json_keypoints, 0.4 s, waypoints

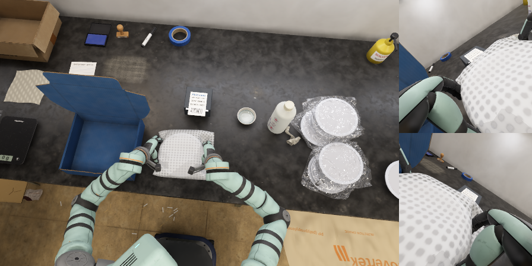R 509 -80 130, 0 26 -97, 100 -1 0, 64, tips 6 0 104, 14 80 105, 3 74 105. L 507 89 133, 1 -26 -97, -100 0 -1, 70, tips 13 2 104, 18 -81 105, 3 -80 105. Base. Camera 192 -105 1185, 36 4 -93, 11 -99 0
{"right": {"points": [508.8, -111.3, 245.9, 467.2, -79.8, 129.9, 551.3, -80.6, 130.0], "thumb": [6.4, 0.3, 103.7], "index": [14.5, 79.7, 104.9], "middle": [3.0, 74.5, 105.2]}, "left": {"points": [506.6, 120.2, 248.4, 462.4, 89.1, 132.2, 552.3, 89.0, 132.8], "thumb": [12.8, 2.0, 104.3], "index": [17.9, -80.8, 105.1], "middle": [3.1, -80.2, 105.3]}, "base": [0.0, 0.0, 0.000]}

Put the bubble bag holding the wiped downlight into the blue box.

{"right": {"points": [506.4, -109.1, 246.8, 472.2, -77.9, 130.9, 541.4, -78.0, 131.0], "thumb": [12.5, 2.7, 104.4], "index": [18.1, 75.9, 105.1], "middle": [3.1, 74.1, 105.2]}, "left": {"points": [504.9, 114.8, 250.6, 468.0, 83.6, 134.5, 543.1, 83.3, 135.0], "thumb": [21.8, -4.6, 105.2], "index": [19.9, -76.8, 106.1], "middle": [3.1, -80.4, 105.3]}, "base": [-0.2, 21.6, 0.002]}
